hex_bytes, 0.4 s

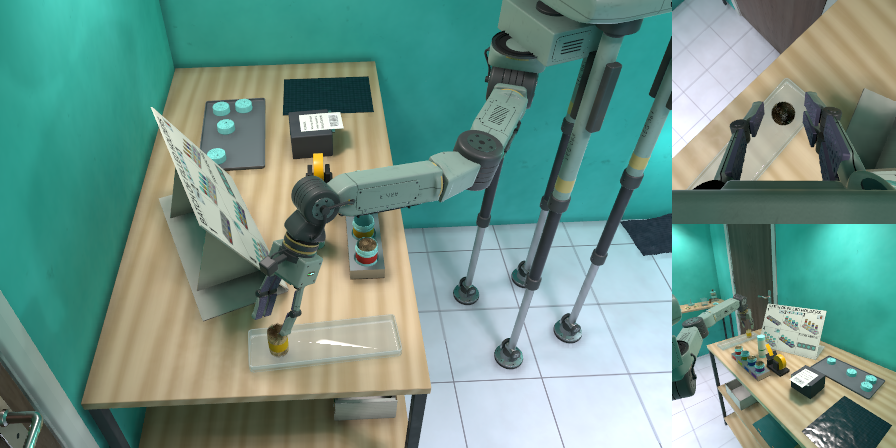R -128 923 692, -33 87 -37, -74 0 67, 51. Base. Camera 1031, -1 70 71, 100 2 0

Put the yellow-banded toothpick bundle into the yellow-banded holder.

77F8048E2800800800C67800800800
